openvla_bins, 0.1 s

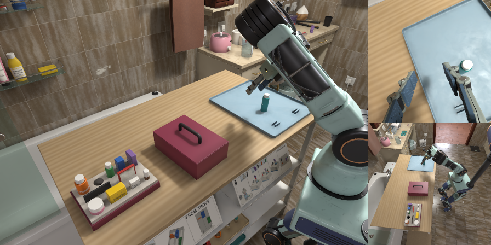R 317 -150 1103, -24 42 88, 88 -30 38, 58. Base. Camera 706, -3 -80 -60

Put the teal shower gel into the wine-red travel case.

142 124 137 129 131 129 107 128 128 128
